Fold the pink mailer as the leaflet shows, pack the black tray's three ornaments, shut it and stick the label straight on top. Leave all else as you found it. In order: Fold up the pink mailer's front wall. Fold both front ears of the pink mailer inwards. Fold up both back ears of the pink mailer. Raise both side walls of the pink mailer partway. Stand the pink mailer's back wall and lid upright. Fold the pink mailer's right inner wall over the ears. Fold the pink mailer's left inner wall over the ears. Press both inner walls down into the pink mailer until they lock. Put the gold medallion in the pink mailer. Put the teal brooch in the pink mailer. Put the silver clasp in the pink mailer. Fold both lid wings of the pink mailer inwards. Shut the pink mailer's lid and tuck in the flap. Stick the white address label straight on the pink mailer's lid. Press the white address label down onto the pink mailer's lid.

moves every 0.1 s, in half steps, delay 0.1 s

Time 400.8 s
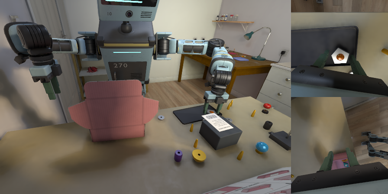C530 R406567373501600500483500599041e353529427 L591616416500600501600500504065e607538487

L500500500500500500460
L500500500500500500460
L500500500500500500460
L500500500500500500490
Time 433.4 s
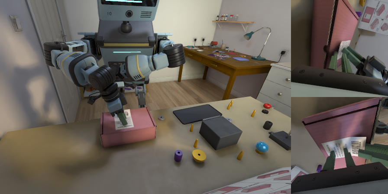C530 R474596371530595508475500597028e395536411 L469594384521558421515418444014e530537424

R498514499 L496488512
L497484523e490472502
Re500498500 L513476532508500502500e511452506
L536468535520500506504e545454508
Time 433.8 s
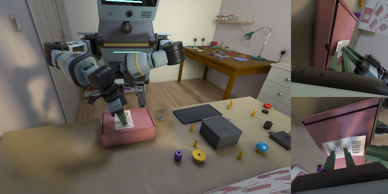C530 R474596371531595508475500597028e395535411 L469590389520559422515419443014e530532424

L570460534534500509500
L599456536544502511509
L613452530550502512500
R500512500 L616454524550500512509
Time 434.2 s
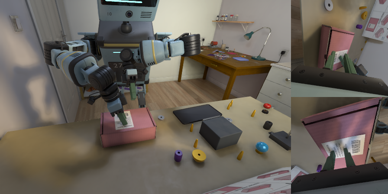C530 R474596371530595508475500597028e395535411 L485582396515578439519437424027e548526428

R498502499 L610456519548500512500
R498490504 L601462514542500511504e593494560
R493482526 L577472508532500508500e564492547
R488480548 L551482506522500505500
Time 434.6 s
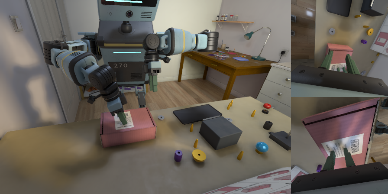C530 R473594373530595508475500597028e393533412 L509573400507595471524470408040e577523444

R486496549 L522492505
R490512537 L506498501
R494524520
R499526506 L501500498
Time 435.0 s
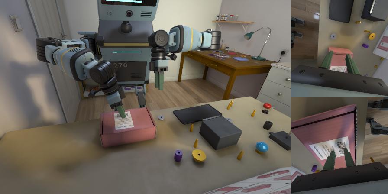C530 R471595381530595507475500597028e387531412 L512572401506597475524474406040e579523445

R499516502
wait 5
L499502497
hold
hold
L501500498
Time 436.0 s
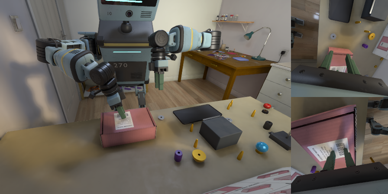C530 R471596381530595508475500597028e387532412 L512572401507597475524474406040e579523445

R500512500
R500494500
R496472500
R470444500499500502500
R436432501497500505509
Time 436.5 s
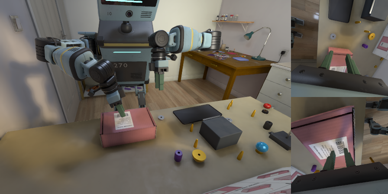C530 R470592381530595508475500597028e386531413 L512572400507597475524474406040e579523445

R407444501496500507500e433462524
R390460499498500508500e423472530
R383468500500500509500e421480535
R383470500499498511503e426482538
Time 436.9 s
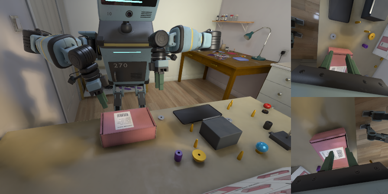C530 R446580381524597505476501597037e368523420 L512572400507597475524474406040e579523445

R391474502499498511500e432488539
R407476501498500508500e443492536
R430482500499500506500e461492527
R454488501500500504500e478496516
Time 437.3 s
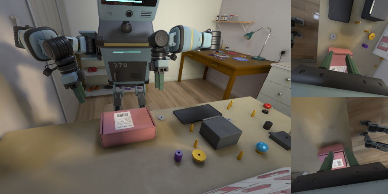C530 R427575381519598504475501597040e357521426 L512572400507597475524474406040e579523445

R478494500
R494498499
hold
hold
